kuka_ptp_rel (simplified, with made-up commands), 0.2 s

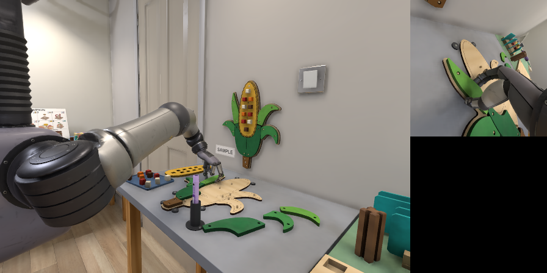R joints 111 -4 36 46 -64 -93 125, 606 -94 18, 0 0 -100, -2 -100 0, 35, tips 12 14 105, 20 62 105, 5 62 105, -9 36 46. Torso joints 606. Base. Camera -74 -477 286, 84 52 -13, 53 -85 2

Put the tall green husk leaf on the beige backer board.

GRIP(44.6)
SET_thumb({thumb_x -0.1, thumb_y -1.8, thumb_z -0.1})
SET_index({index_x 0.0, index_y 4.5, index_z -0.1})
SET_middle({middle_x 0.0, middle_y 3.7, middle_z -0.1})
SET_ring({ring_x 0.0, ring_y -1.0, ring_z 4.1})
